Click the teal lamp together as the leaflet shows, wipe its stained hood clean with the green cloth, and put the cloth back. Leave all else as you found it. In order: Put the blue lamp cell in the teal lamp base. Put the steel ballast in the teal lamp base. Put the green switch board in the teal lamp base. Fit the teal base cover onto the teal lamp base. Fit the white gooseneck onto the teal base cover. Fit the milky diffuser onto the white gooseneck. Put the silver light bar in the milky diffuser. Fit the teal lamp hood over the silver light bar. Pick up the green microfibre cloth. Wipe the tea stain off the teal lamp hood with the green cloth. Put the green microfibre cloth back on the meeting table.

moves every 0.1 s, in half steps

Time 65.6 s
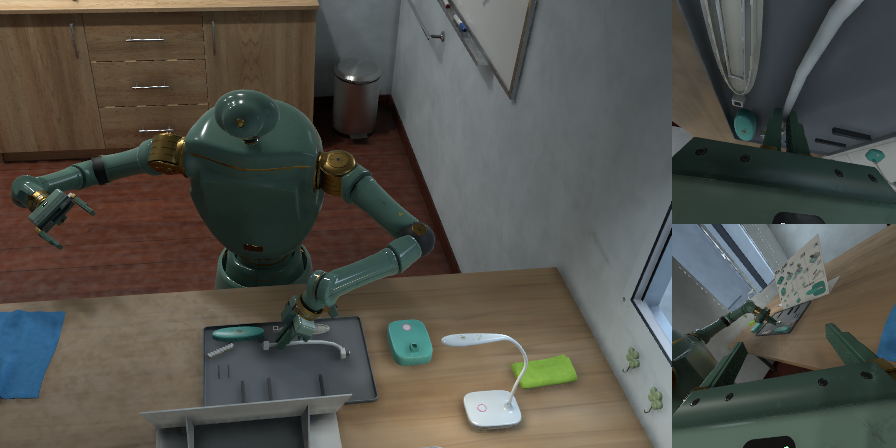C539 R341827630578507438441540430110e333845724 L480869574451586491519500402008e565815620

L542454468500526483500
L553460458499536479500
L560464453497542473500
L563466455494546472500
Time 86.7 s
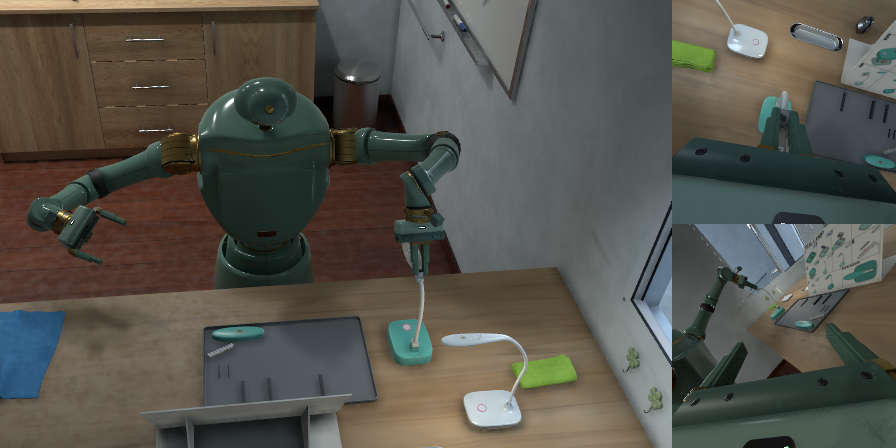C539 R368827618592507461462540417110e334845706 L564810581508587452402499481012e583779673

L501520502
L501522502
L500518500
L500508500
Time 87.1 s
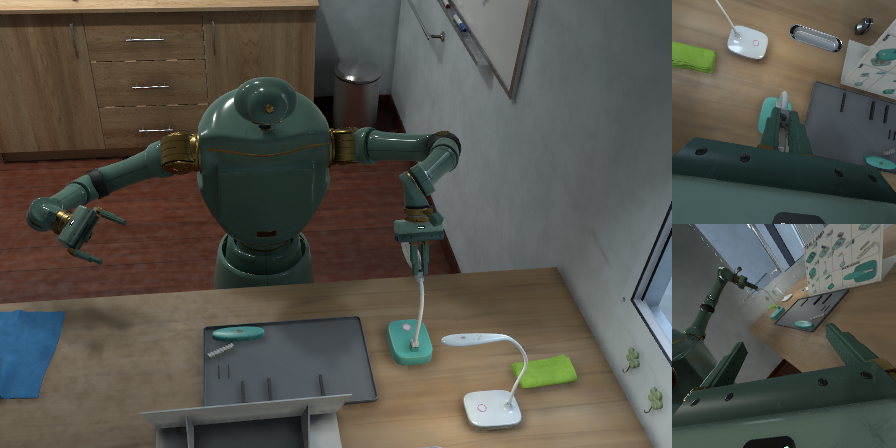C539 R368827618592507461462540417110e334845706 L564811581509587451402499481012e584780673

L500496500
L501494502
hold
L499494503
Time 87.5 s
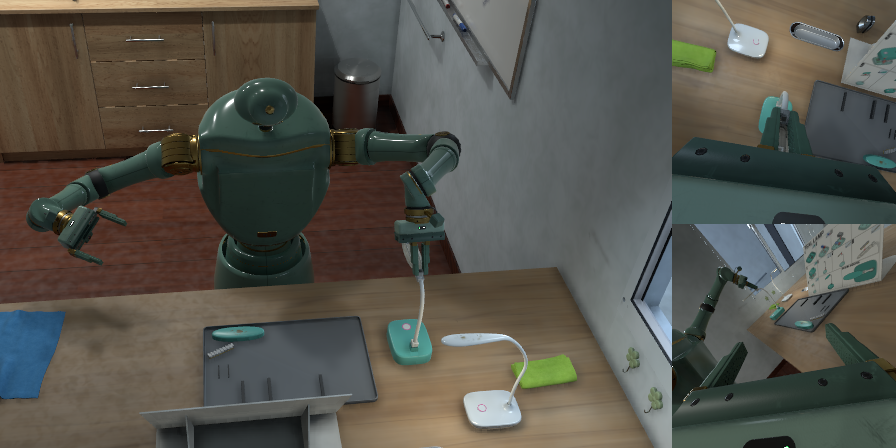C539 R368827618592507461462540417110e334845706 L564810581508588452402499481012e583779673

hold
hold
L501496502497500499510
L501496502497500499508
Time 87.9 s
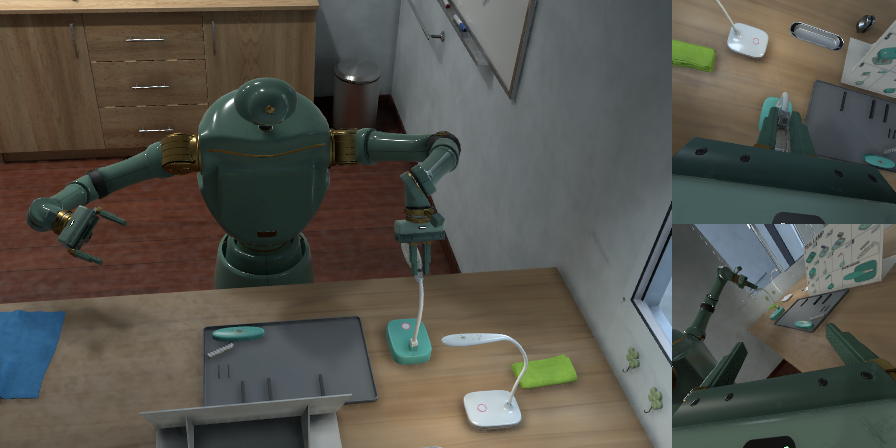C539 R368827618592507461462540417110e334845706 L564810581508587452402499481022e583779673

hold
L500502500
hold
hold
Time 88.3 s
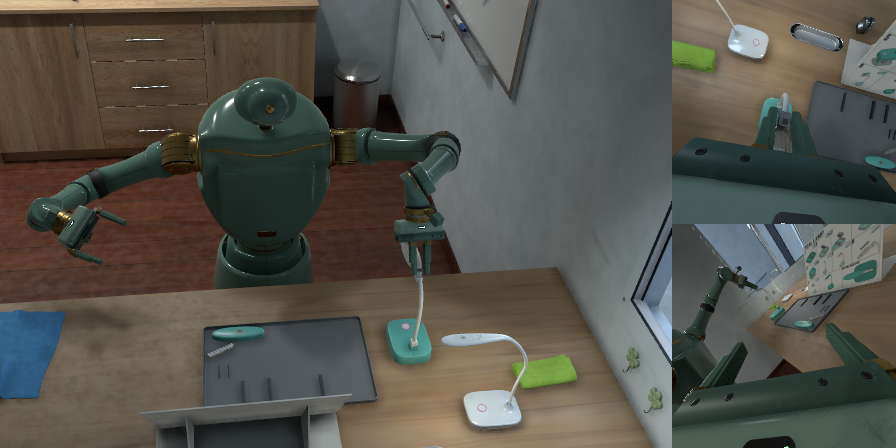C539 R368827618592507461462540417110e334845706 L564810581509587452402499481020e583779673

hold
hold
L496476501
L487458500
L453472498
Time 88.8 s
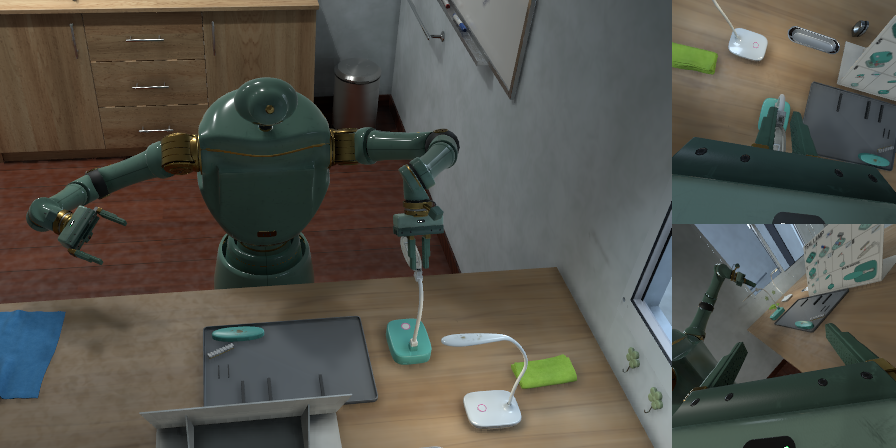C539 R368827618592507461462540417110e334845706 L562805581509587452402499481020e582777672

L419502492501500502505
L403522490e472490468
L401530490500502500500
L404534491500508500500
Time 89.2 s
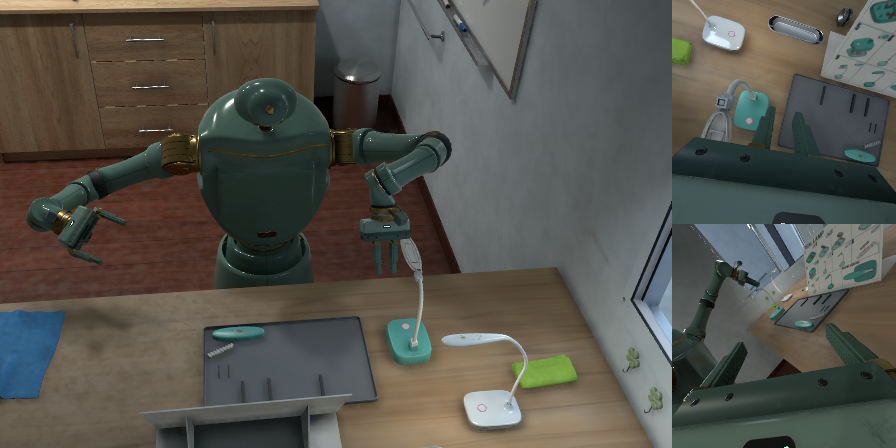C539 R368827618592507461462540417110e334845706 L541810579508587452402499482025e576775665

L402538492500514500500
L402538492498520501500
L404540491498524501500
L404540491501526502500
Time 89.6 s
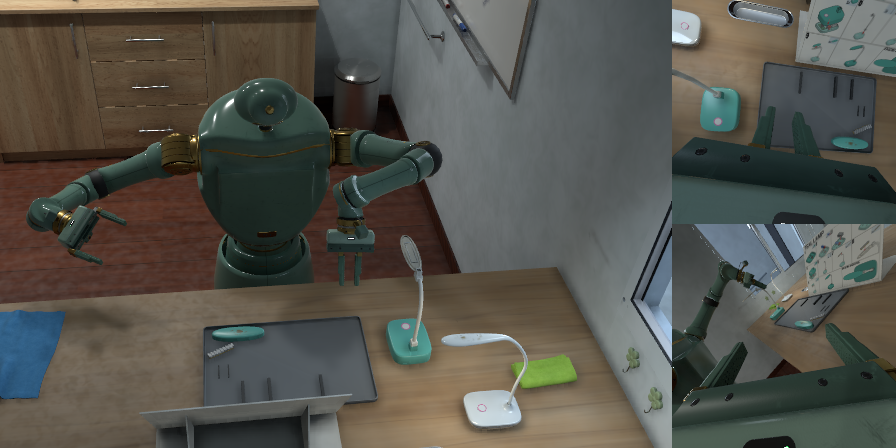C539 R368827618592507461462540417110e334845706 L519819577501587451400500498025e569777657

L402542492501528502500
L404544491498532501500
L406542491498534501500
L406542493500534500500
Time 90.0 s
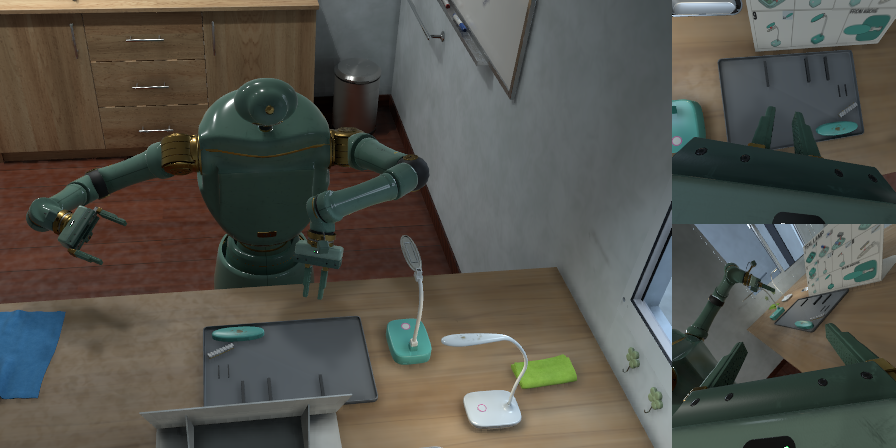C539 R368827618592507461462540417110e334845706 L498828575489587452402500521025e560782648

L406544493500534500500
L406546493498536501500
L408546492499538503500
L411546493499538503500
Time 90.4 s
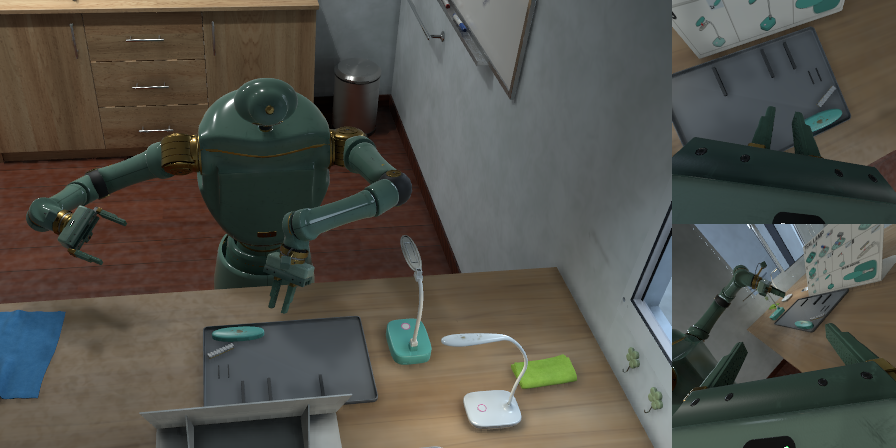C539 R368827618592507461462540417110e334845706 L477839573476587458412499548025e549790640

L411548493498538501500
L411550493498538501500
L413552493498538501500
L419554492498536501500
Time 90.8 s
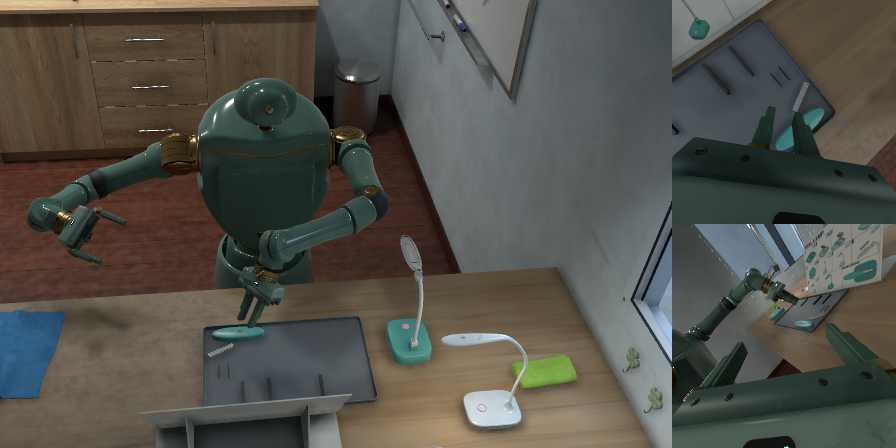C539 R368827618592507461462540417110e334845706 L457851572465587466429499571025e535799634

L427556492498532501500
L444552492498524501500
L462542494498516501500
L482524496498508501500
